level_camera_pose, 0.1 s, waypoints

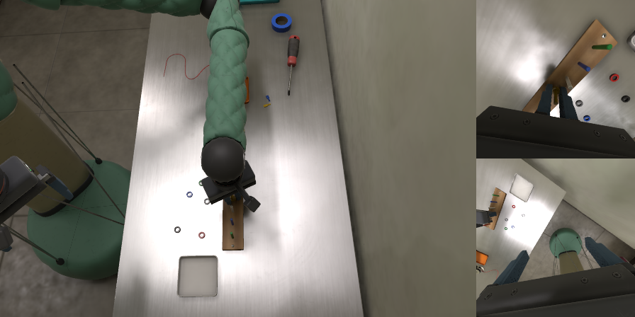R -373 583 192, 0 100 0, -70 0 -71, 110. L -77 881 331, 0 100 0, -91 0 -43, 15. Camera 905, -6 89 44, 100 7 0
R407646298500600500430500429110 L481720333500600500409500457015

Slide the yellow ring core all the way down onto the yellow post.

L481720333500600500410500457029
